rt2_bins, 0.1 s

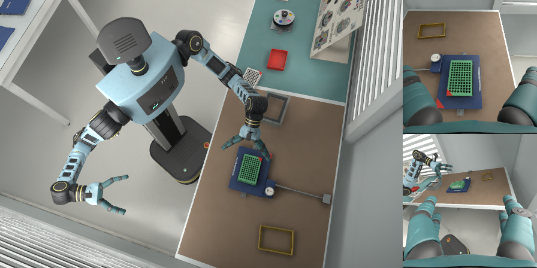R 270 -390 249, 71 63 -31, 60 -77 -20, 112, tips 19 -66 131, 19 66 131, -19 66 131, -19 -66 131. L 517 53 160, 31 -67 -68, -91 -42 0, 112, tips 19 95 113, 19 -95 113, -19 -92 115, -19 93 114. Base. Camera 679 -215 1218, -32 19 -93, 74 66 -12

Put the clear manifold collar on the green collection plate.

0 128 128 128 128 128 128 0 128 128 128 128 128 128 128 128 128 128 128 128 125 129 132 128 128 128 0 128 128 128 128 128 128 128 128 128 128 128 128 128 128 128
